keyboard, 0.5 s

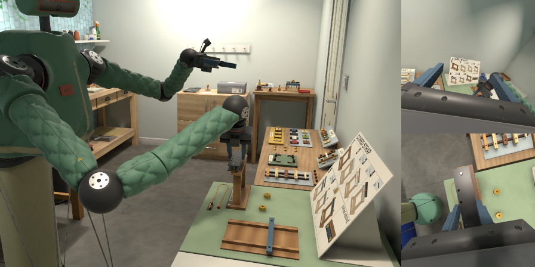R 135 426 1214, 9 92 37, 97 0 -22, 38. L 102 120 1476, 73 7 -68, -66 -16 -73, 110. Base. Camera 597, 0 27 96, 100 -1 0

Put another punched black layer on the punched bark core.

R> f10 w1 x10
